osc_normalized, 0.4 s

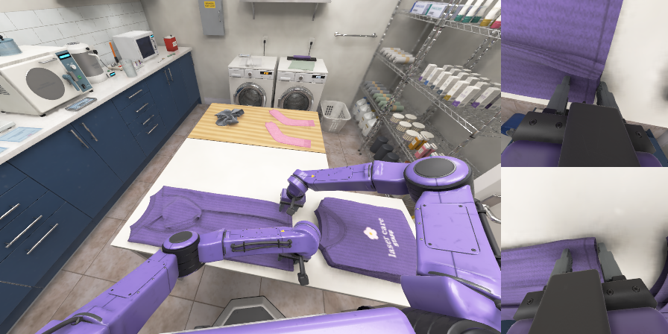R 495 -209 835, 2 7 -100, -26 -96 -7, 48. L 296 -162 834, 2 7 -100, -26 -96 -7, 49. Base. Camera 128 -6 1526, 68 -6 -73, -9 -100 0

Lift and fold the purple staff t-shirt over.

[0.011, 0.032, -0.006, 0.008, 0.008, 0.001, 0.27, 0.014, 0.036, -0.007, 0.004, -0.007, -0.003, 0.27, 0.000, 0.000, 0.000]
